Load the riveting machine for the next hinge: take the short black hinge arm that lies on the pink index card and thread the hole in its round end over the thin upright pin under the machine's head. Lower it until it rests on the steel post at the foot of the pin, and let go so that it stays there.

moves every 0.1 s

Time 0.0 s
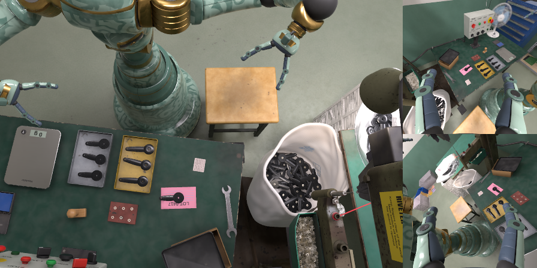C578 R411677305581555479451541423083t500451596i500549597e341696344 L532664320441550437427500568083t500550596i500451597e545688389

R499499501 L499499501
R499502501 L499501501
R500507501e500508499 L499507501e499502504
R499514501e500516498 L499513501e498507505
R499520501e499521498 L499519501e498512505
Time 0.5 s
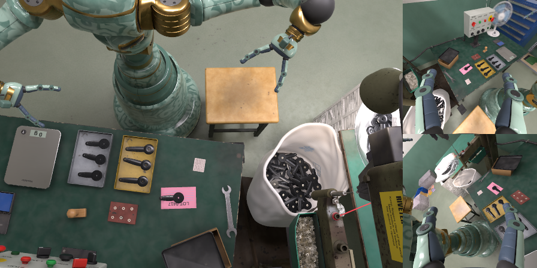C578 R410682305581555479451542423083t500450596i500549597e341700344 L531669320441550437427500568083t500550596i500451597e544690391

R499525501e498524499 L499524500e497516506
R499526501e498525499 L500526501e497519504
R499524501e499524498 L500524501e498520502
R500521501e499522497 L499521501e498519500
R500520501e499522497 L499521501e498520500
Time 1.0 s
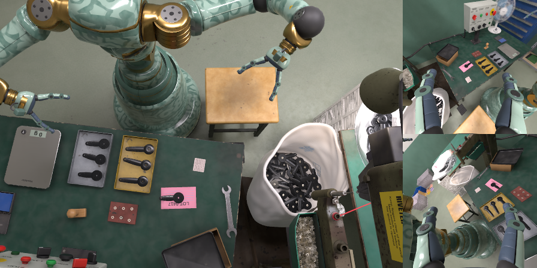C578 R411695305580555479451542423083t500450596i500549597e340713343 L531682320441550437427500568083t500550596i500451597e543700393

R499520501e499522497 L499520502e499519499
R499520501e499521497 L500520502e498519499
R500521502e499522497 L500521501e498520499
R500520502e499522497 L500520501e498520499
R499519501e499520497 L499519502e498519499
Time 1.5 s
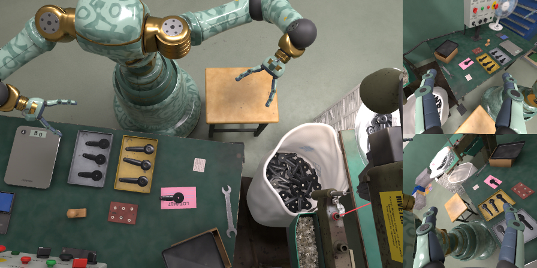C578 R411707305580555479451542423083t500450596i500549597e339725342 L532694320441550437427500568083t500550596i500451597e542711393

R499516502e499518496 L499516502e499518498
R500510502e500514495 L499510502e500515496
R500503502 L500503502
hold
L499499502
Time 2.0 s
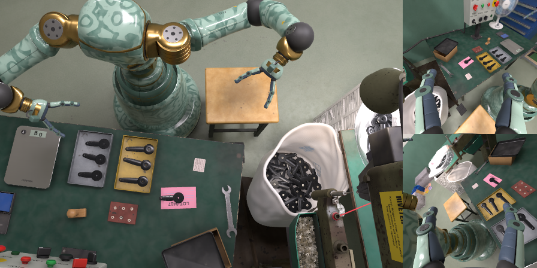C578 R411710305580555479451542423083t500450596i500549597e339730340 L532697320441550437427500568083t500550596i500451597e541717392

hold
hold
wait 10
Le503509492
Le506517484
Le507518480
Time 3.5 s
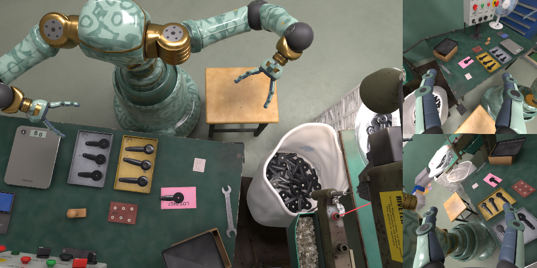C578 R411711305580556479451542423083t500450596i500549597e339730340 L531698320441550437427500568083t500550596i500451597e542721389

Re500499500 Le505516482
Le504514481
Le503514482
Le503511481
Le502511482
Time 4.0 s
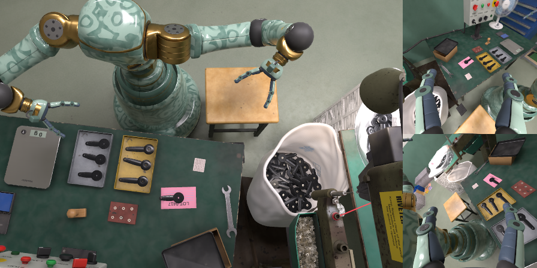C578 R411710305580555479451542423083t500450596i500549597e339730340 L531697320441550437427500568083t500550596i500451597e545729380

Lt500497500i500505500e501510484
L492498498500497500500t500489497i500512496
L483497494500494500500t500488495i500512495
L474495490499490500500t500489493i500512491e501498496
L467493487499487500500t500492493i500510491
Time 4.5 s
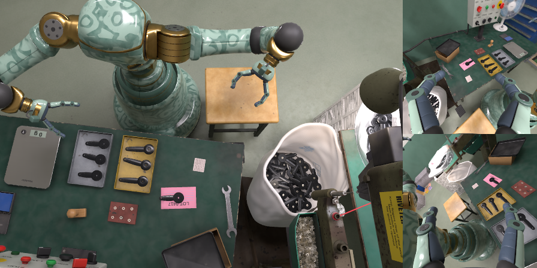C578 R411711305580555479451542423083t500450596i500549597e339730340 L525696317447550432421500561062t500537592i500465592e545731375

L461492487499484500500t500495494i500504495
L459492488499482499500t500496496i500504496
L463492489499482499500t500497497
L468492489499481500500t500497497
L474493489499481501500t500499501i500504499
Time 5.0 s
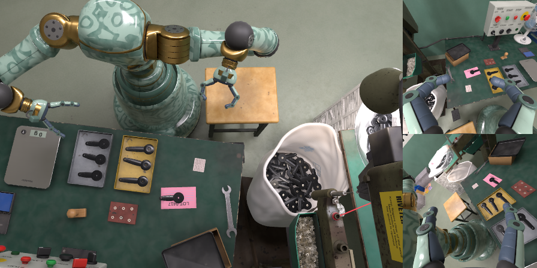C578 R411710305580555479451542423083t500450596i500549597e339730340 L506693310473549417405502532047t500530585i500472586e547722368

L479494489499481501500t500492500i500514496
L485495486499481500500t500499499i500499500
L491497483499481500500
L497502478499481500500t500503499
L501507474499482500500e493487478
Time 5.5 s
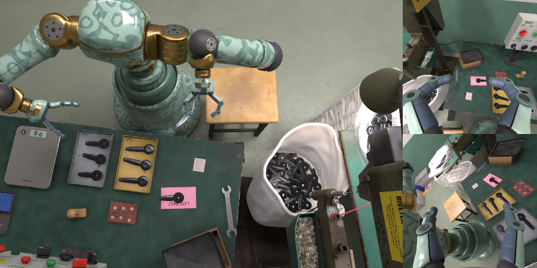C578 R410710305580555479451542423083t500450596i500549597e339730340 L500691300503548412400502497044t500528584i500473585e545711351

L504513470499482500500
L507518467499481500500
L507525464499482500500
L506530463499483500500
L505535464499484499500
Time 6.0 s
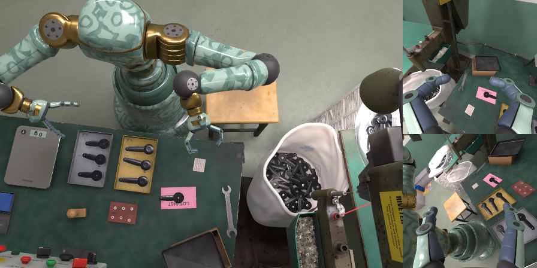C578 R410711305580555479451542423083t500450596i500549597e339730340 L503703281532546417407501465046t500529584i500472585e542709340

L503539466499486499500
L500542469499487500500
L497543472499487500500e487507474
L495545476499488500500e484507474
L493546479499489500500
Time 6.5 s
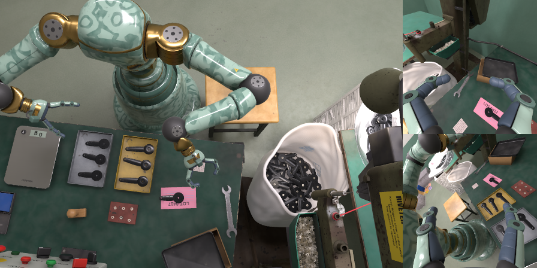C578 R410710305580555479451542423083t500450596i500549597e339730340 L503726264552545427418501442046t500529584i500472585e535713327

L490547481500489500500
L487548484500489500500e475515471
L485548487500490500500e471509471
L483548490499490500500e469505472
L481548494499490500500e464505472
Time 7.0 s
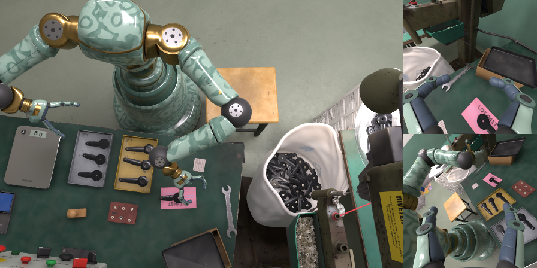C578 R410711305580555479451542423083t500450596i500549597e339730340 L496753256566545439432501427046t500529584i500472585e522719313

L479547496500490500500e459507473
L477546499500491500500e456510476
L475545502499491500500e455516480
L477540504499492500500e459520486
L479534505500493500500e464519491
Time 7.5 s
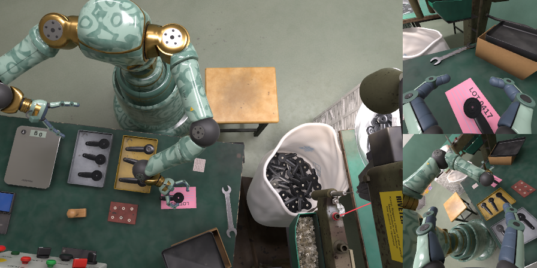C578 R410711305581555479451542423083t500450596i500549597e339730340 L484778255575544451445501417046t500529584i500472585e500726301

L483526505500494501500e471516495
L487519504500496501500
L491512503500497500500
L495507503
L498503502
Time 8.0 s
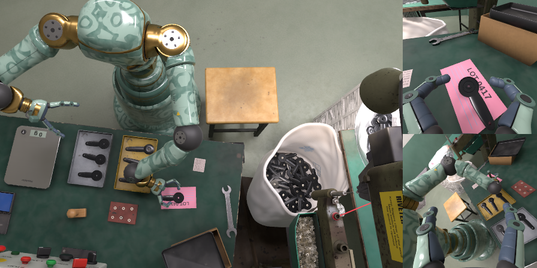C578 R410710305581555479451542423083t500450596i500549597e339730340 L477788257579544456451501413046t500529584i500472585e489732300

hold
hold
hold
hold
hold
L501498502
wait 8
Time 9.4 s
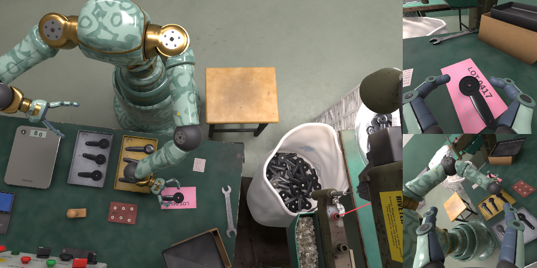C578 R410710305581555479451542423083t500450596i500549597e339730340 L477788257579544456451501413046t500529584i500472585e490732300

L503505499
L504512498
L505516498
L505517498
L503515499
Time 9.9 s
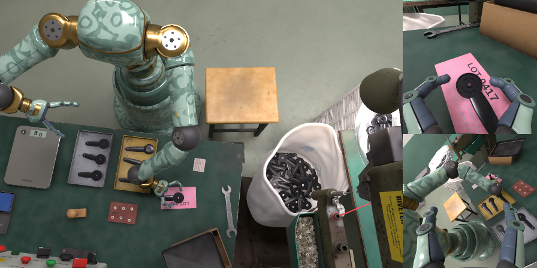C578 R410711305581555479451542423083t500450596i500549597e339730340 L479795256579544457451501413046t500529584i500472585e488736301

L502512500
L502509500
L501506501
L500502501
L500500501
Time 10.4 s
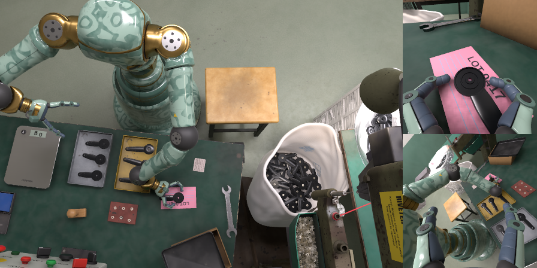C578 R410710305581555479451542423083t500450596i500549597e339730340 L480799256579544456451501413046t500529584i500472585e487740301

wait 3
Lt500492500i500505499
hold
Lt500494500
Li500505500
Lt500504500i500501500
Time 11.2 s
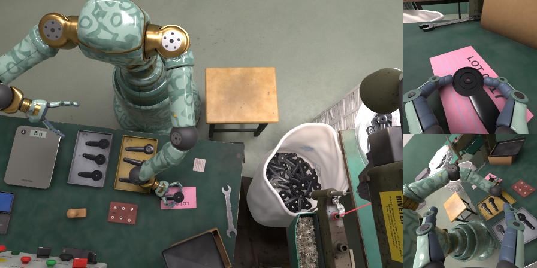C578 R410710305581555479451542423083t500450596i500549597e339730340 L480799256579544456451501413035t500522585i500476585e486740301

Lt500498498i500510497
Lt500493497i500515494
Lt500490497i500515494
L501497501
L501494501t500489496i500515494
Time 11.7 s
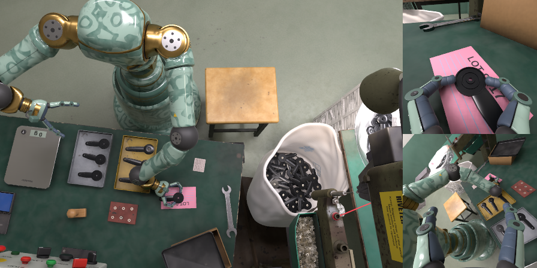C578 R410711305581555479451542423083t500450596i500549597e339730340 L480799256579544456451501413034t500524585i500479584e487739301

L501490501t500488495i500516493
L501487500i500517493
L503484499t500487495i500518492
L506483498t500487494i500518491
L505486499i500519491
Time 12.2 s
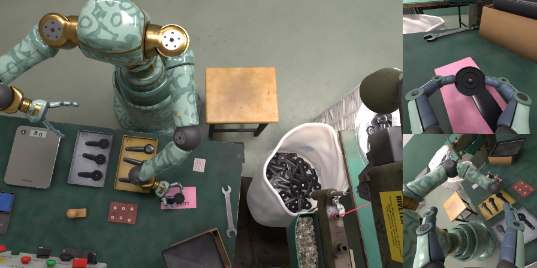C578 R410710305581555479451542423083t500450596i500549597e339730340 L481792255579544456451501413034t500524585i500479585e490735300

Lt500486493i500519490
Li500520490
Li500520489
Lt500485493
Li500521489
L502498501
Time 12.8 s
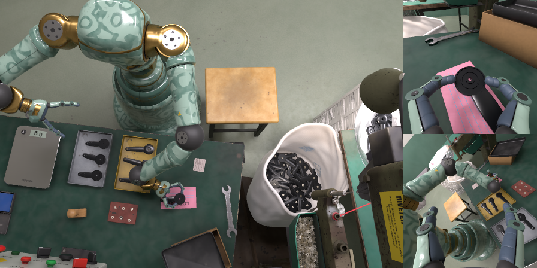C578 R410711305581555479451542423083t500450596i500549597e339730340 L481790255579544456451501413034t500523585i500478585e491734300

L507494500
L514488500
L523482499499499500500
L531477499
L536473499500499500500
